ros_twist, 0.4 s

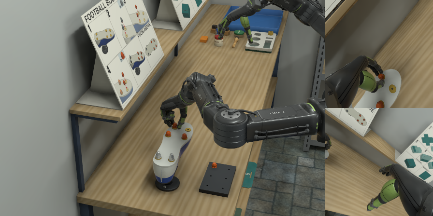R 469 -214 361, 0 0 -100, 100 0 0, 96, tips 15 -12 123, 21 106 124, 4 106 125, -13 107 122, -28 104 102. L 578 116 143, -1 0 -100, -97 26 1, 17, tips 15 -31 124, 23 -63 125, 6 -63 125, -10 -41 59, -22 -41 54. Base. Camera 21 1531 1074, 34 -80 -49, -92 -39 0

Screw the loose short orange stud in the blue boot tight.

right_twist: {linear: {x: 0.001, y: -0.001, z: 0.000}, angular: {x: 0.00, y: 0.00, z: 0.00}}
right_gripper: {position: 0.096}
right_thumb: {thumb_x: 0.000, thumb_y: 0.000, thumb_z: 0.000}
right_index: {index_x: 0.000, index_y: 0.000, index_z: 0.000}
right_middle: {middle_x: 0.000, middle_y: 0.000, middle_z: 0.000}
right_ring: {ring_x: 0.000, ring_y: 0.000, ring_z: 0.000}
right_little: {little_x: 0.000, little_y: 0.000, little_z: 0.000}
left_twist: {linear: {x: 0.003, y: -0.002, z: -0.002}, angular: {x: 0.00, y: -0.03, z: 1.78}}
left_gripper: {position: 0.018}
left_thumb: {thumb_x: 0.000, thumb_y: 0.000, thumb_z: 0.000}
left_index: {index_x: 0.000, index_y: 0.000, index_z: 0.000}
left_middle: {middle_x: 0.000, middle_y: 0.000, middle_z: 0.000}
left_ring: {ring_x: 0.000, ring_y: -0.001, ring_z: 0.011}
left_little: {little_x: 0.000, little_y: 0.003, little_z: 0.012}
cmd_vel: {linear: {x: 0.000, y: 0.000}, angular: {z: 0.000}}
